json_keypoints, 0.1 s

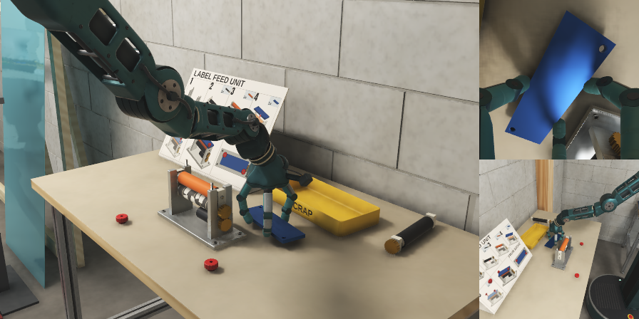R 610 -42 25, 0 1 -100, -91 42 1, 72, tips 0 -49 152, 36 21 152, -36 21 152. Base. Camera -297 -622 552, 77 55 -33, 58 -81 0
{"arm": {"points": [610.9, -43.0, 144.9, 652.0, -61.4, 24.6, 568.6, -23.2, 25.2], "thumb": [0.0, -48.9, 152.4], "index": [36.2, 20.9, 151.9], "middle": [-36.2, 20.9, 152.0]}, "base": [0.0, 0.0, 0.000]}

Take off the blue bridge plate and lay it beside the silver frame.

{"arm": {"points": [609.1, -42.2, 135.6, 644.6, -58.1, 15.8, 574.7, -25.9, 15.5], "thumb": [0.0, -36.6, 150.4], "index": [33.1, 13.4, 150.8], "middle": [-32.2, 11.9, 150.1]}}
